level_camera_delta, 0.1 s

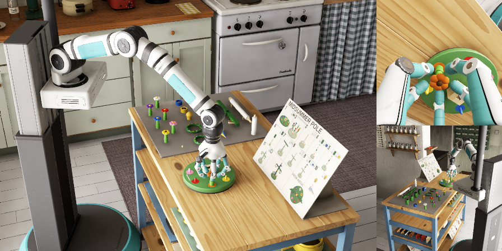R 80 1192 1688, 0 100 0, -8 0 100, 40, tips 0 -28 145, 27 -9 145, 16 23 145, -16 23 145, -26 -9 145. Base. Camera 2073, 0 50 86, 100 1 0

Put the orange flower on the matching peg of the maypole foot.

R500484500500500500513t500494501i505498501m505505501r496505501l493498501 B500500500
